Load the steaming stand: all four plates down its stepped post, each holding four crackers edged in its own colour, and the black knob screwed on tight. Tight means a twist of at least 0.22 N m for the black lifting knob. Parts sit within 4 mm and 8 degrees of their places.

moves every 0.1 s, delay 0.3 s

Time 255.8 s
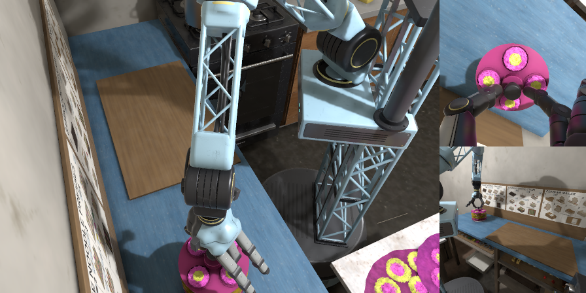C548 R488696339500600500590500456039t500468676i530623658m500530678r470625657e503551425

R500500501499451500500
R500500501500452500500e479517515
R500500500500453500500
R500501500500457500500
R500500500500474500500
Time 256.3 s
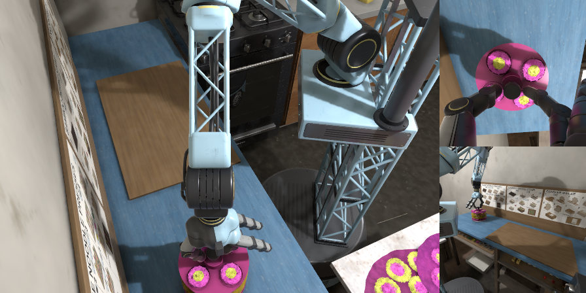C548 R488696339500600501586500550039t500468676i530623658m500530678r470625657e493559432

R500500500500491500500
R501500500
hold
hold
hold
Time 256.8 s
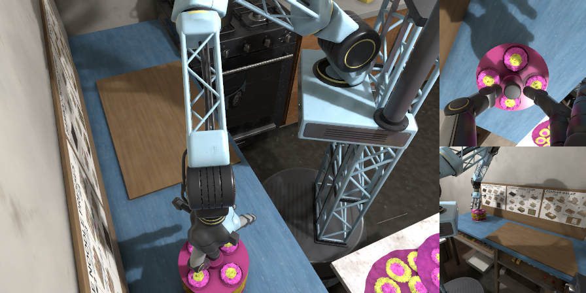C548 R488696339500600501559500581039t500468676i530623658m500530678r470625657e489563435

R500499500500501500500t500504500m500497500
R500499500500503500500t500505500m500496500
R500500500500506500500t500505500m500496500
R500500500500512500500t500505500m500496500
R500500501500526500500t500499500m500496500
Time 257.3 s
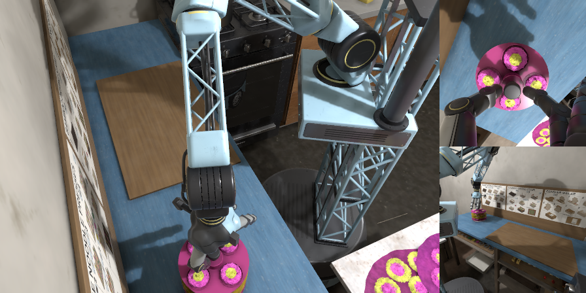C548 R488696339500600501562500579033t500471676i530623658m500527678r470625657e489563435

R500500501500540500500t500499500m500499500
R500500501500547500500t500504499i500500499m500496499r500499501
R500500500500548500500t500508498i500497502m500493498r500494505
R500499500500548500500t500510497i500493505m500489496r500493506
R500499500500549500500i500493505r500492506
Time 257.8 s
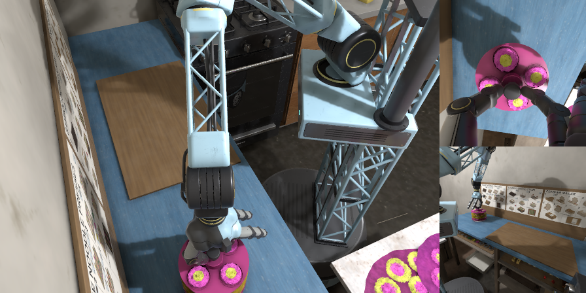C548 R488696339500600501596500529030t500472676i530622660m500525678r470624657e495558431

R500499500500549500500i500495504m500488497r500492506
R500499500500550500500t500508498i500498501r500492506
R500499500500550500500i500499500r500492505
R500499500500550500500m500488496r500492505
R500500500500550500500i500495503r500492505
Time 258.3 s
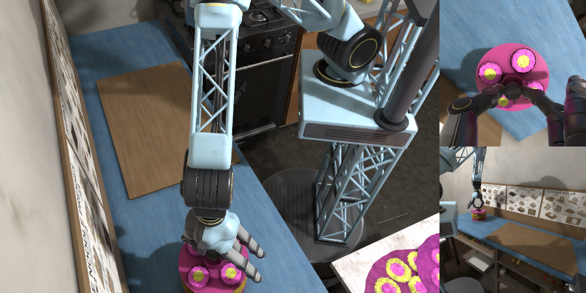C548 R488696339501600500587500451028t500473676i530609670m500524678r470613666e505551424

R500500501501550500500i500493504r500492505
R500499501501551500500i500493504r500492504
R500499501500552501500r500493504
R500500501500552501500i500496502r500494503
R500500501500552500500
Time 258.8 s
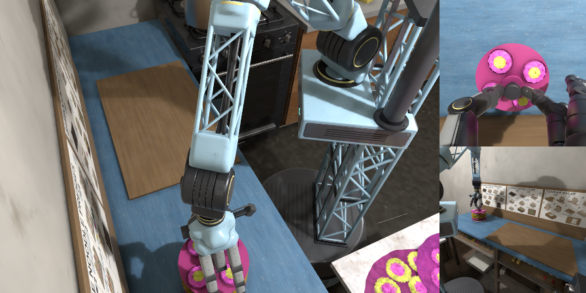C548 R488696339501600500513500401028t500473676i530602673m500524678r470601673e515546416

R499500501500552500500
R500499501500552500500i500497501
R500499501501552500500
R500500501501552500500
R500500501500552500500i500498501
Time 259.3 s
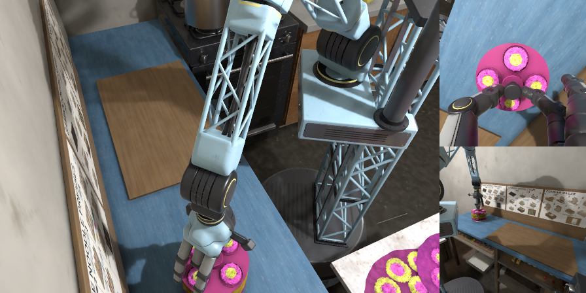C548 R488696339500600499421500439028t500473676i530597676m500525678r470595676e526543409

R500500501500552501500
R500500501500552501500
R500500501501552500500
R500500501500552500500
R500500501500552500500
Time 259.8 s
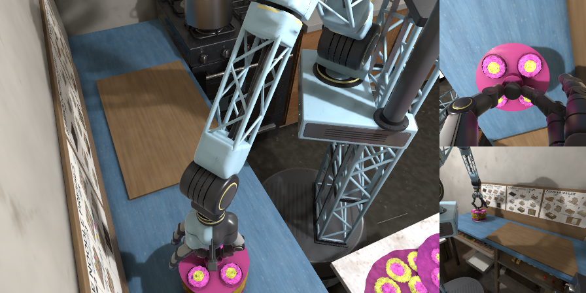C548 R488696339500600499402500520028t500473676i530595677m500524678r470595676e537542400

R501499501500552501500
R500500501501552500500
R500500501501553500500
R500500501501553500500
R501500501500552501500
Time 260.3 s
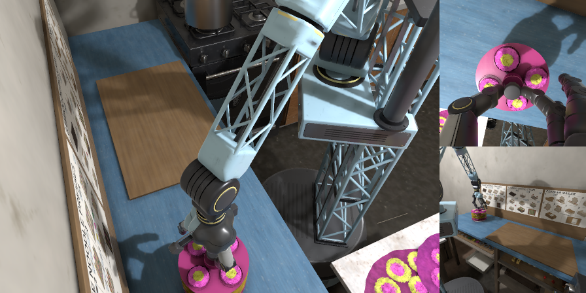C548 R488696339500600500460500592028t500473676i530594677m500524678r470595676e547543393

R500500501500550501500
R500500501500535500500
R500500500501515500500
hold
hold
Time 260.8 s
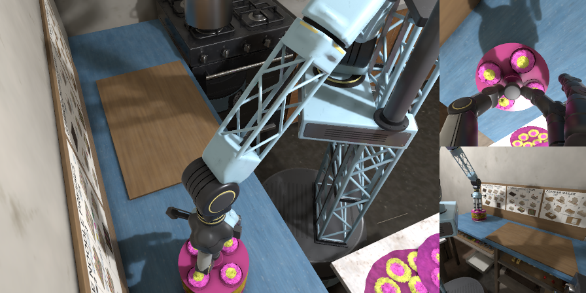C548 R488696339500600500544500590028t500473676i530594677m500524678r470595676e557546385

R500500501500497500500t500507498m500491497
R500499501500495500500t500503499m500496499
R500499501500488500500t500499500m500501500
R500500501500480500500
R500500501500467500500t500499500m500501500
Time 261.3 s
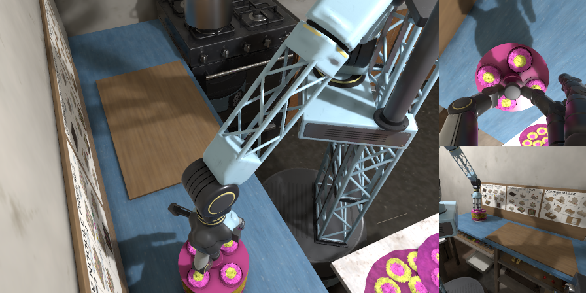C548 R488696339500600500543500590029t500472676i530594677m500524678r470595676e557546385

R501500500500455500500m500501500
R500500500500449500500t500498500m500502500
R500499501500447499500t500496500m500503500
R500499500500447499500
R500499500499447500500i500504498r500504498
